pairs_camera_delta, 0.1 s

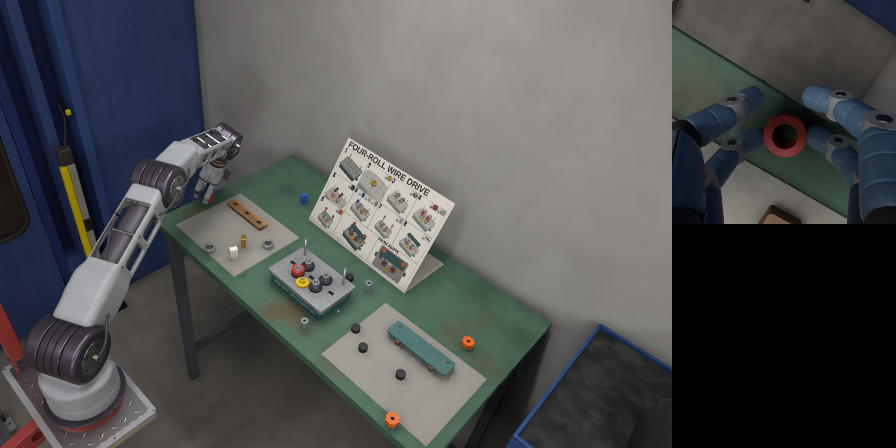R -442 -102 1806, -43 64 64, 20 -63 75, 28, tips 19 -22 146, 18 22 147, -18 25 147, -18 -24 147. Base. Camera 1156, 9 -75 -65

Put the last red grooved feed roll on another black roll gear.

position x=+0 y=+0 z=+0 grip=-16 thumb thumb_x=+0 thumb_y=+9 thumb_z=-4 index index_x=+0 index_y=-16 index_z=-6 middle middle_x=+0 middle_y=-16 middle_z=-6 ring ring_x=+0 ring_y=+17 ring_z=-6 | base forward=+0 left=+0 turn_left=+0.0
